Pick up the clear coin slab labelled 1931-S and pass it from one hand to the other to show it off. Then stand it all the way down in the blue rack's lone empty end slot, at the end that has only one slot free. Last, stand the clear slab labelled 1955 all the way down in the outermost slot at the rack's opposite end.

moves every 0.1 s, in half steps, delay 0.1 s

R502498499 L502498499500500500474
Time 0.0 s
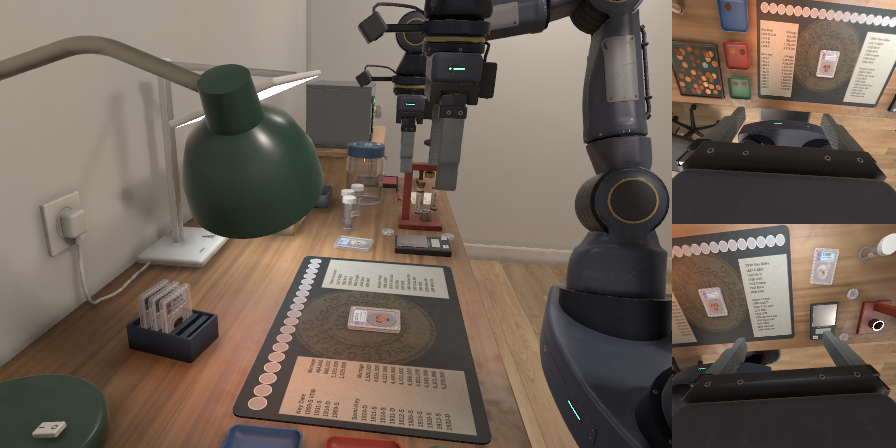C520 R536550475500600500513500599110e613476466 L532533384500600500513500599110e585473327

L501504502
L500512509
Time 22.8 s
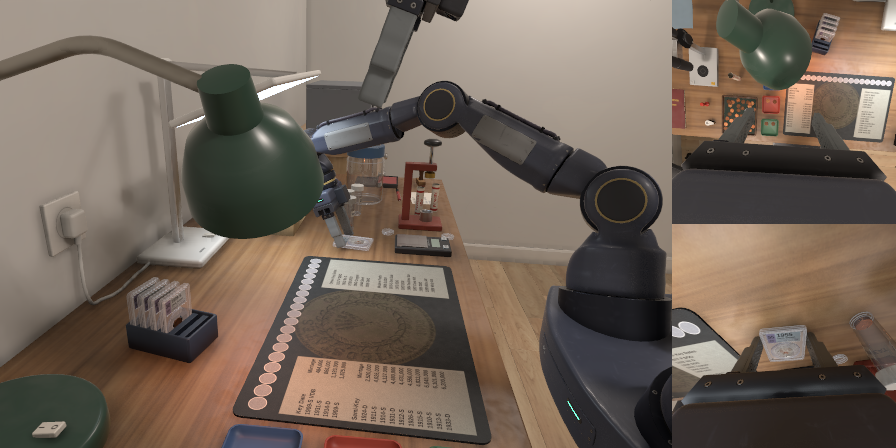C520 R510602508539591489528500596063e556524483 L510511363468595500514505599084e594472323

R456458417511510535500
R443462397514516550500
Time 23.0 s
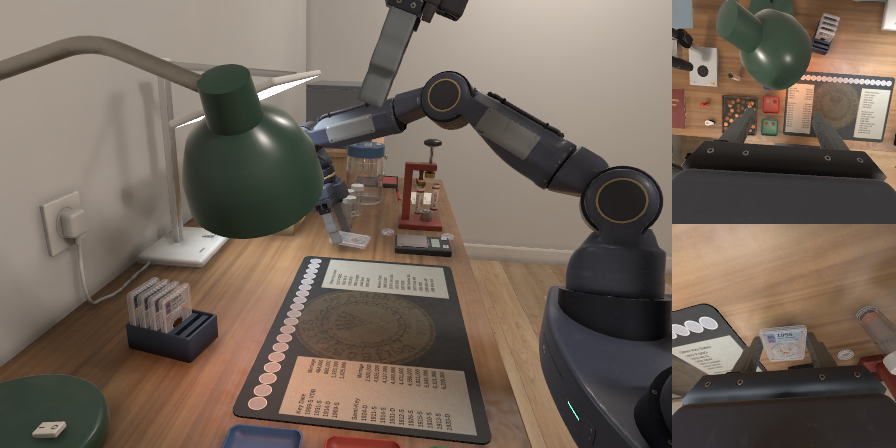C520 R507598503533594490530500595063e558518481 L510511363468595500514505599084e594472323

R435466387516518557500
R431466385515516560500e548420459
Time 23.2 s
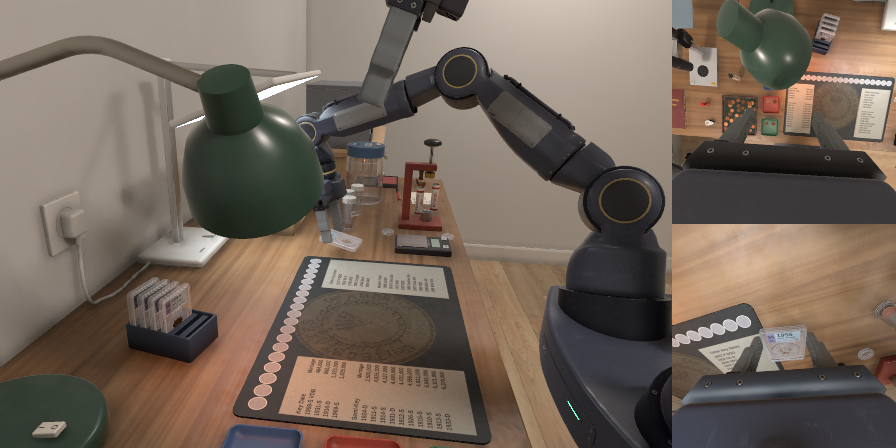C520 R500594489511599495537501593063e565502475 L510511363468595500514505599084e594472323

R431468385513514559500
R434470386511512556500
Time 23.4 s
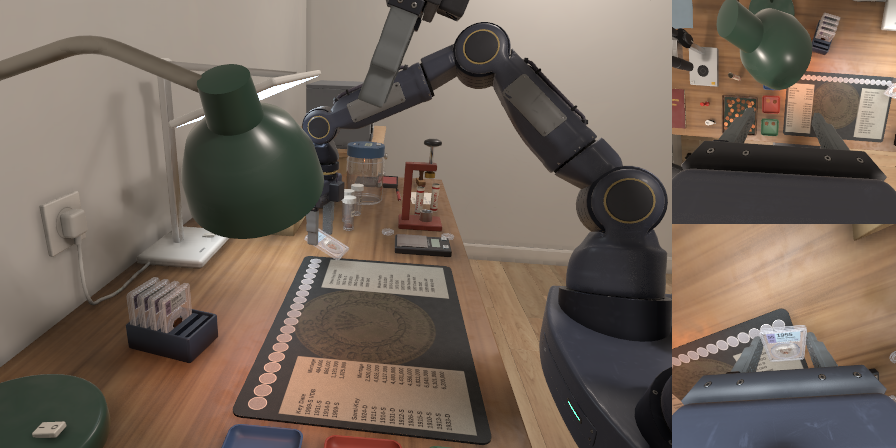C520 R494592481494600500540503592063e568499473 L510511363468595500514505599084e594472323

R435470383512508555500
R436468385513506552500
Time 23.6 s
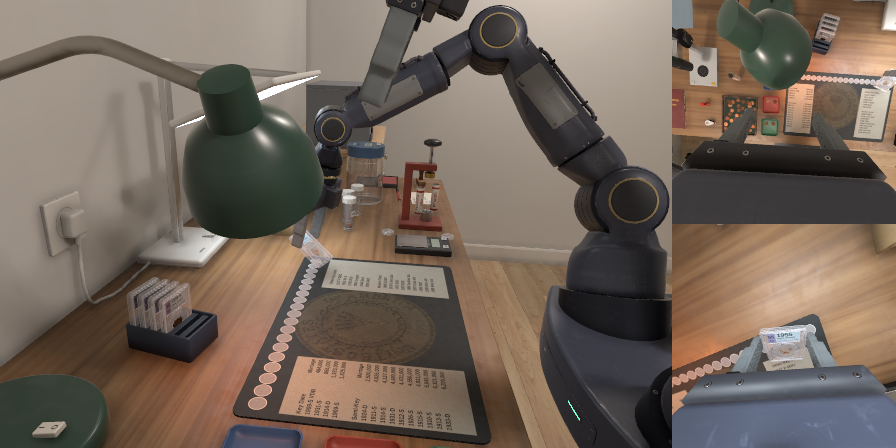C520 R486588466470595505544508590063e571491463 L510511363468595500514505599084e594472323

R436466382512504550500
R439470387512502546500
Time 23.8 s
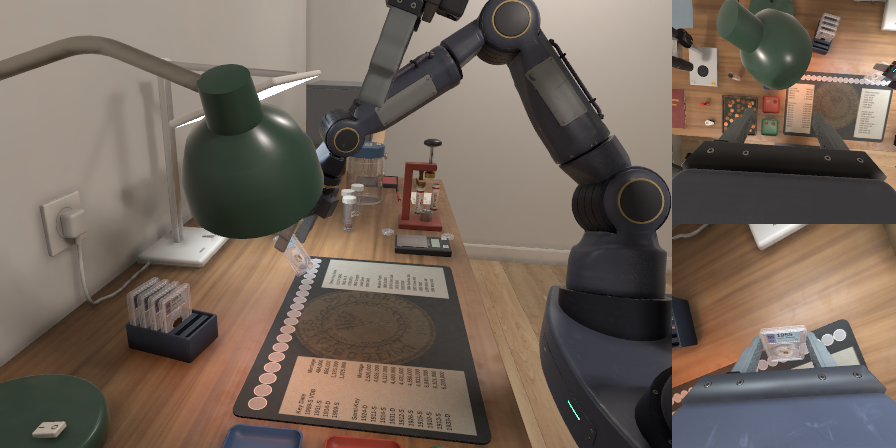C520 R479585454453588511543512589063e570488451 L510511363468595500514505599084e594472323

R444472391515500544500
R446472395516498541500
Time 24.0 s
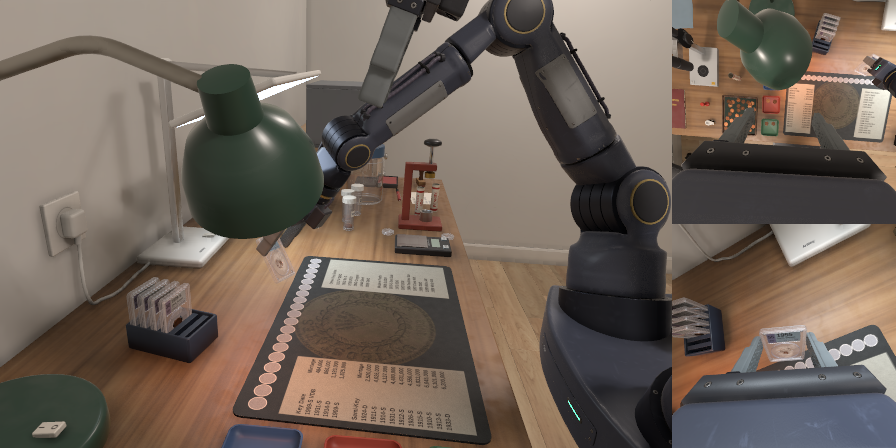C520 R473582442440579514541515590063e568487434 L510511363468595500514505599084e594472323

R449470396518498540500
R450468398521498541500
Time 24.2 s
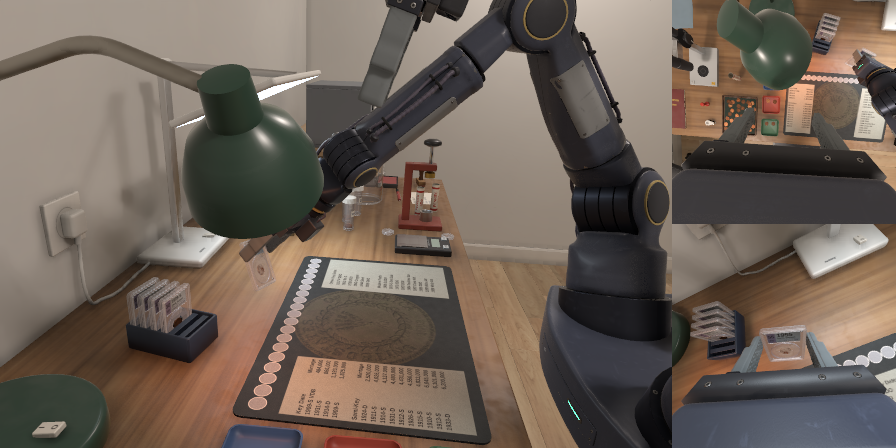C520 R468580434432571518539515591063e568488423 L510511363468595500514505599084e594472323

R452468401521496538500
R453474400519496535500
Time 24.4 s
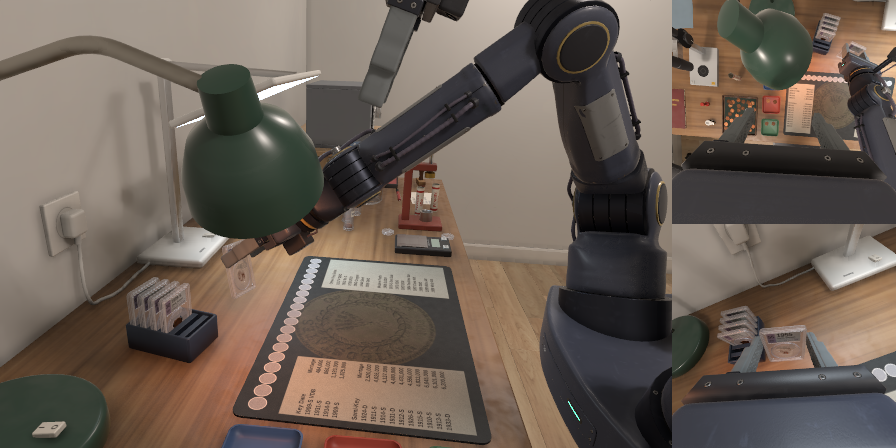C520 R463578424423560522536514592063e571496397 L510511363468595500514505599084e594472323

R463492413515498526500
R474506432509500516500
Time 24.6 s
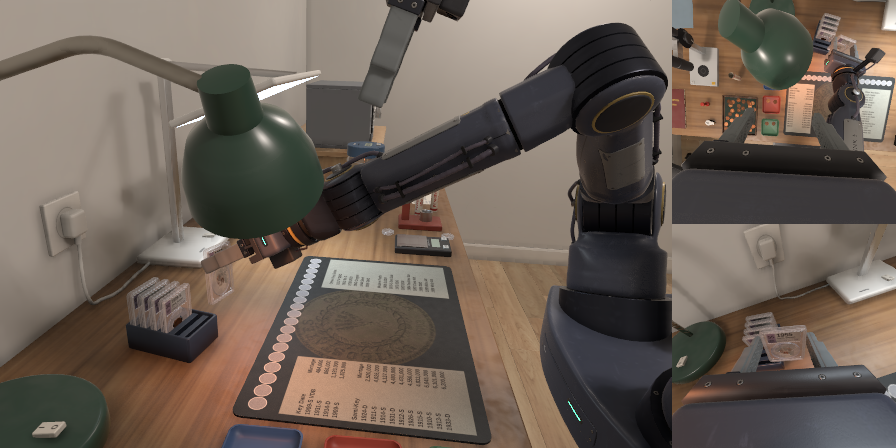C520 R458575413416548524533512594063e574509380 L510511362468595500514505599084e594472323

R486514462504500507500
R494514485
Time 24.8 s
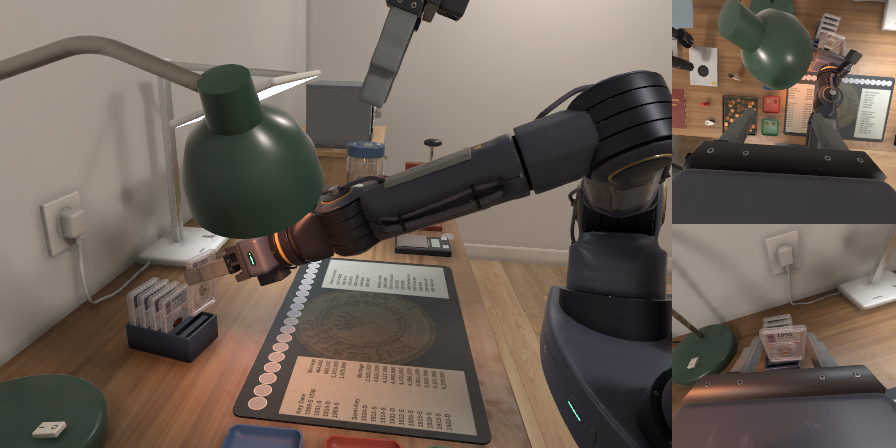C520 R455576405413542526532510594063e575518372 L510511362468595500514505599084e594472323

R500510496
R501502502
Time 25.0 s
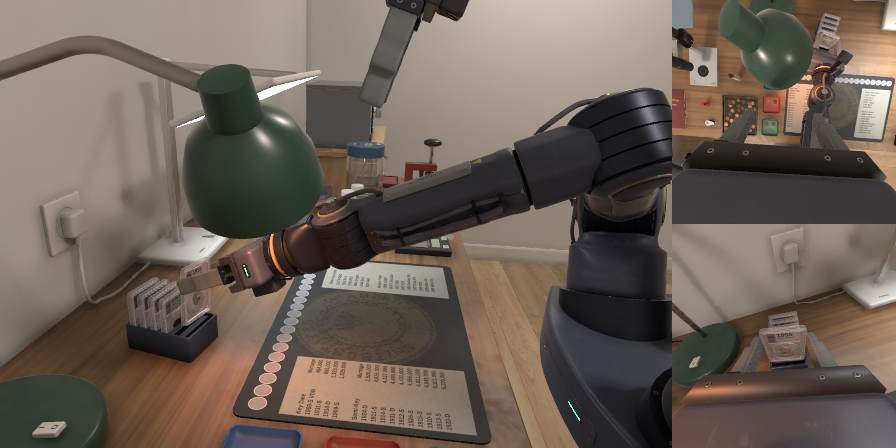C520 R454578403412541526532510594063e575522371 L510511362468595500514505599084e594472323

hold
hold
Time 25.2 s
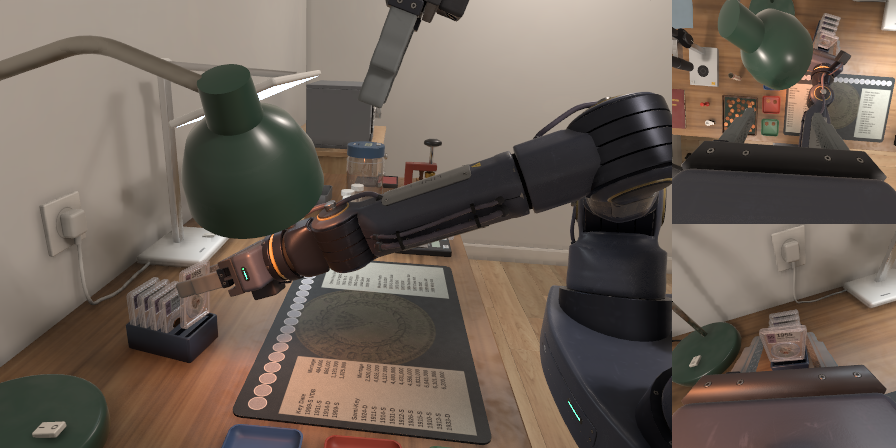C520 R454578403412541525532510594063e575522371 L510511362468595500514505599084e594472323

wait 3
R503498505
hold
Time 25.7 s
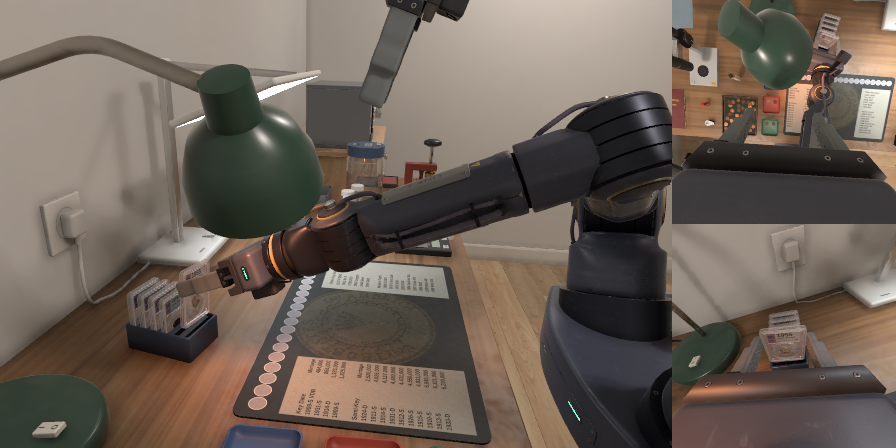C520 R454578403412541526532510594063e575522371 L510511362468595500514505599084e594472323

hold
hold
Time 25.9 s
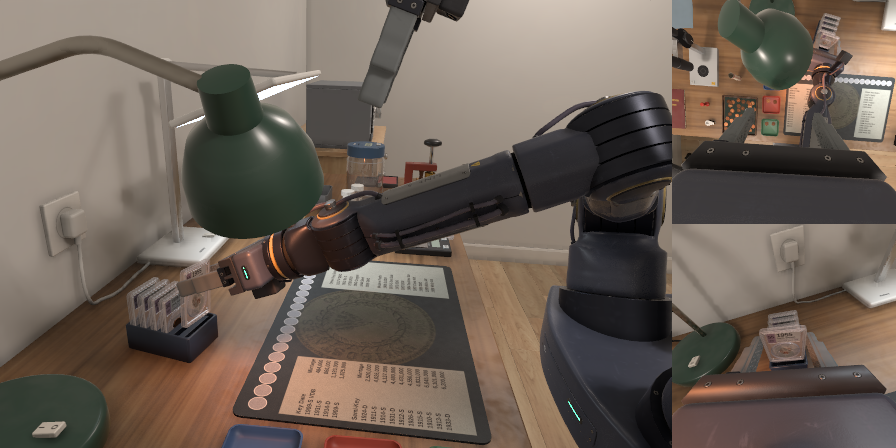C520 R454578403412541525532510594063e575522371 L510511362468595500514505599084e594472323

R502504503498500501500
R502510503
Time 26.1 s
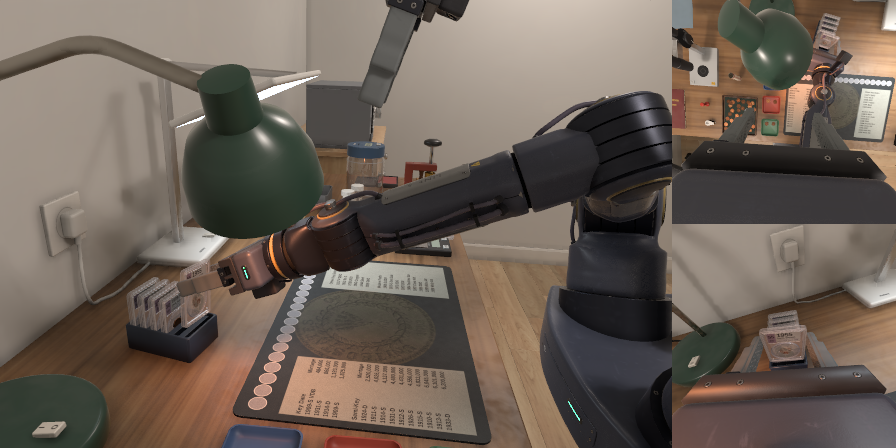C520 R454578404412541525532510594063e575522371 L510511362468595500514505599084e594472323

R503510501
R504506500
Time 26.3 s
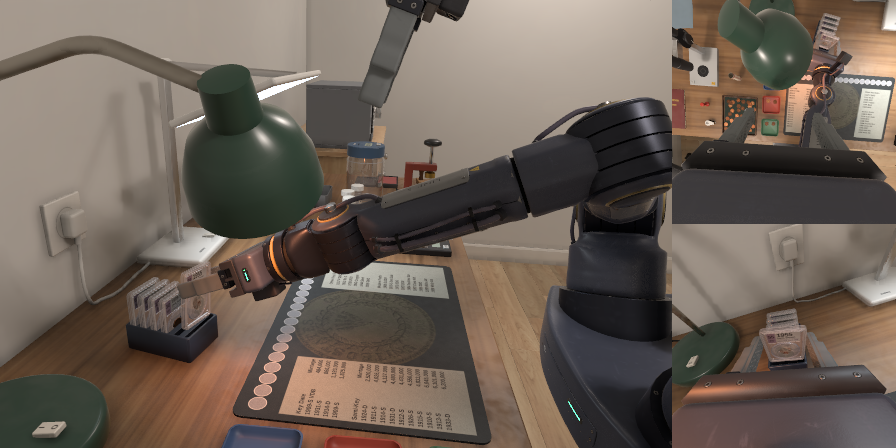C520 R454580404412541525532511594063e575524370 L510511362468595500514505599084e594472323

R506502499
hold
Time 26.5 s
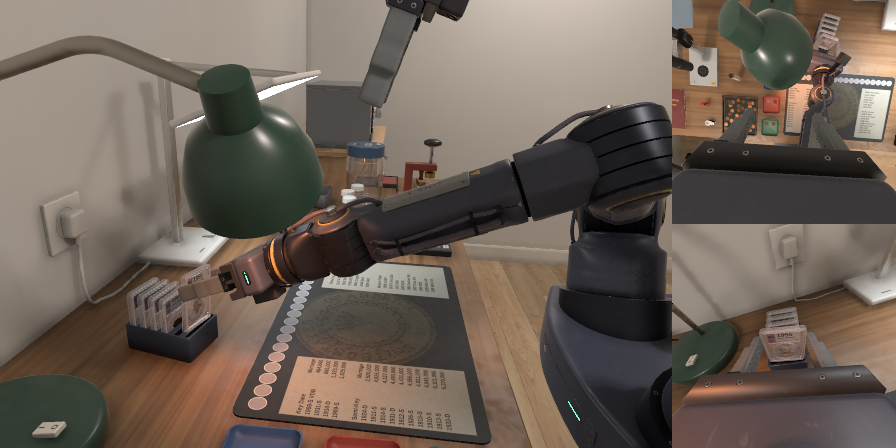C520 R454580404412541525532511594063e575524370 L510511362468595500514505599084e594472323

R504502500
R503504501
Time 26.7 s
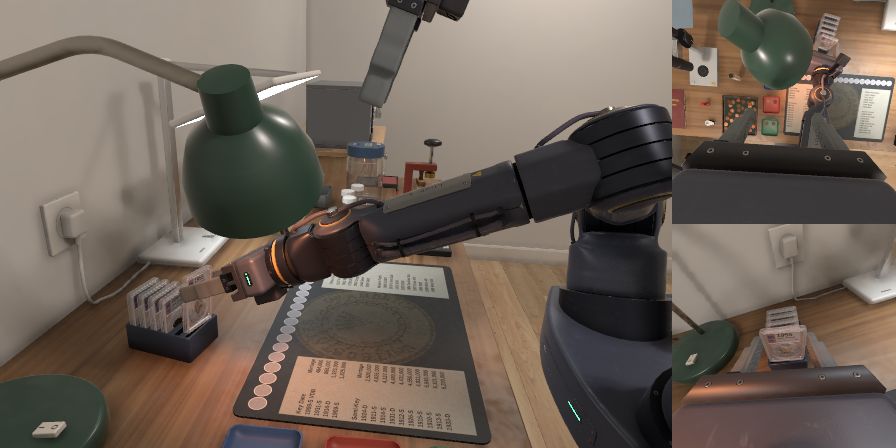C520 R455580403412541525532511594063e575524369 L510511362468595500514505599084e594472323

R504504503
R502502503
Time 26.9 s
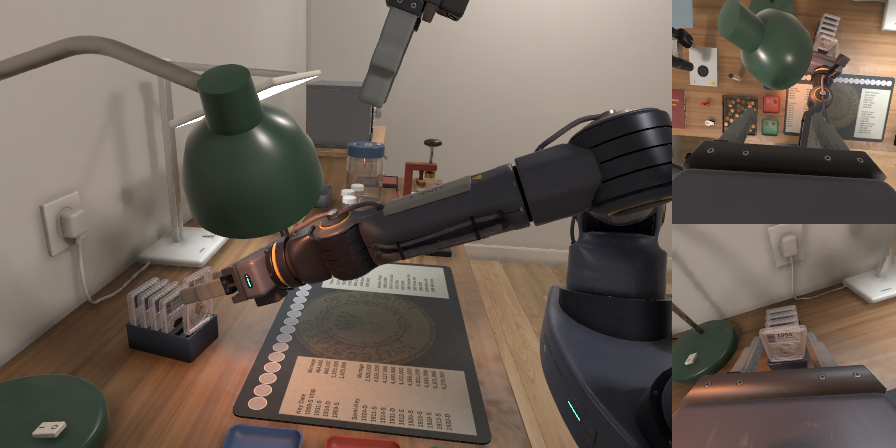C520 R455581403412541525532511594063e575525369 L510511362468595500514505599084e594472323

R502504503504500500500
R500506500508500498500
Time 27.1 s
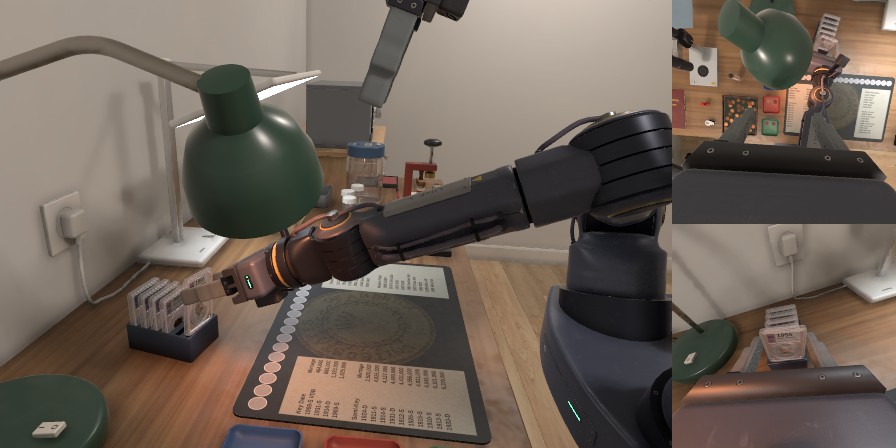C520 R455582404412541526532510594063e575526368 L510511362468595500514505599084e594472323

R501510497508500498500
R501510497508500498500
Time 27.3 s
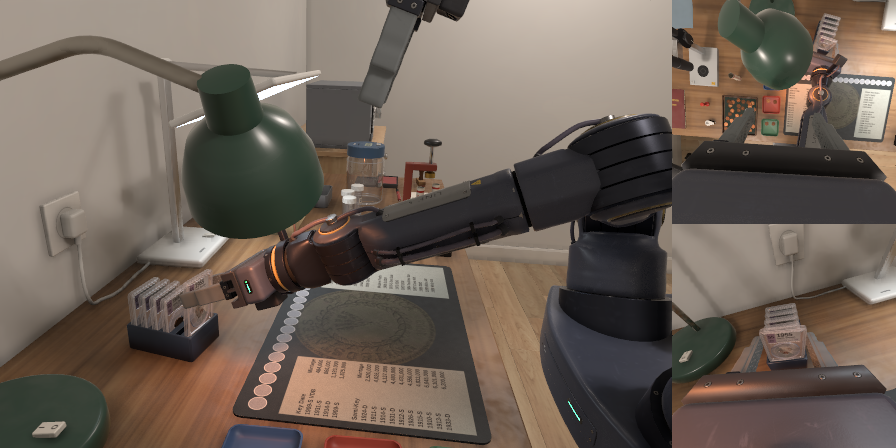C520 R455583403413541527532507594063e575527368 L510511362468595500514505599084e594472323

R502508499
hold
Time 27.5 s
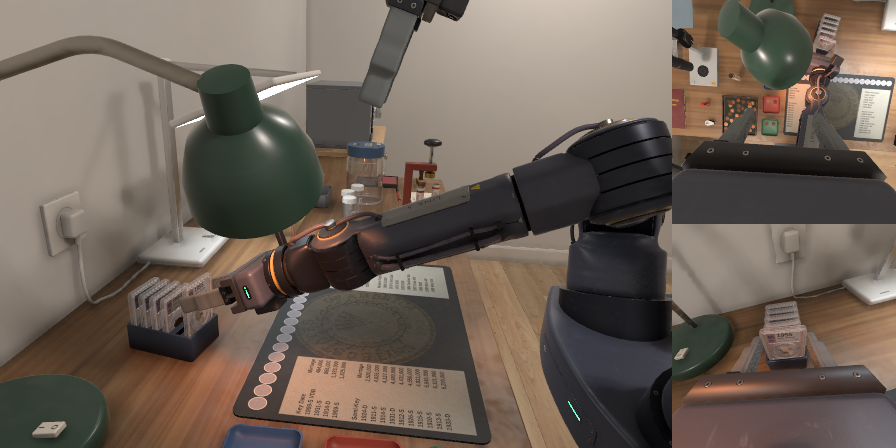C520 R455584403413540528532504595063e575527368 L510511362468595500514505599084e594472323

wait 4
R502498499
hold
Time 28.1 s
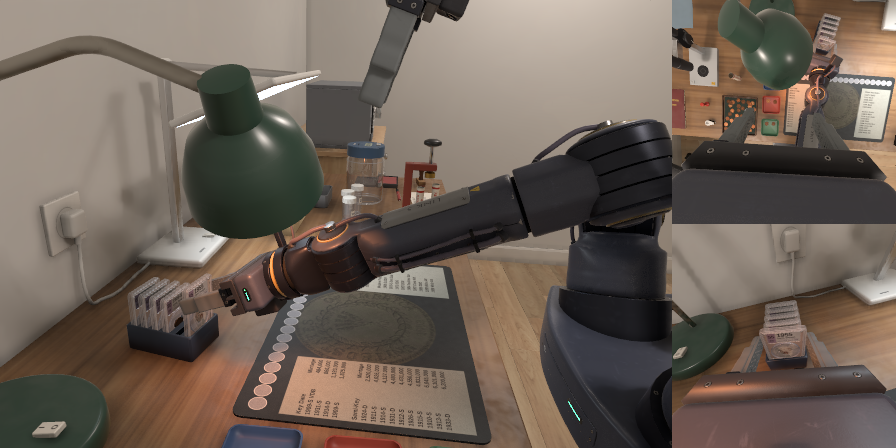C520 R455584403413540528532504595063e575528368 L510511362468595500514505599084e594472323

hold
hold
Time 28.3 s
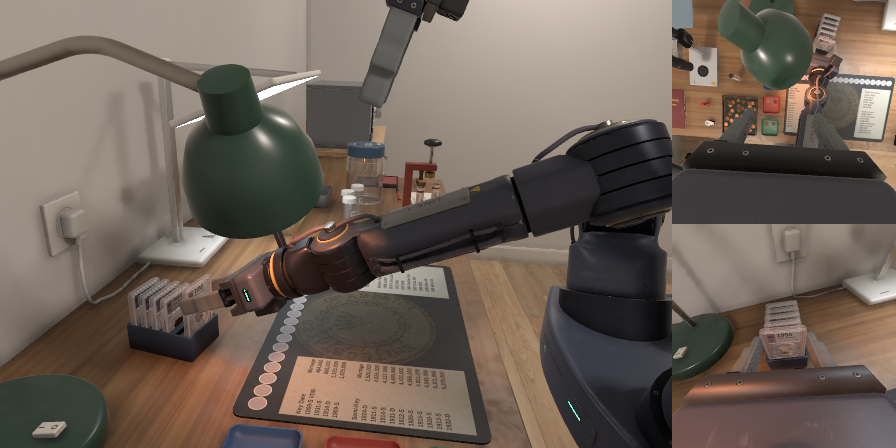C520 R455584403413540528532504595063e575528368 L510511362468595500514505599084e594472323

R502506499502500499500
R501514497503500498500
R499520498504500500500
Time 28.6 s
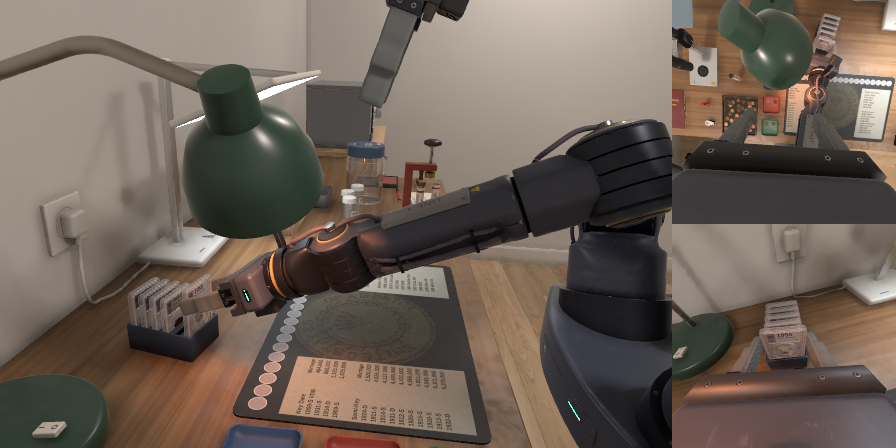C520 R455585402413541528532503595063e574529368 L510511362468595500514505599084e594472323

R500518500504500500500
R501514502
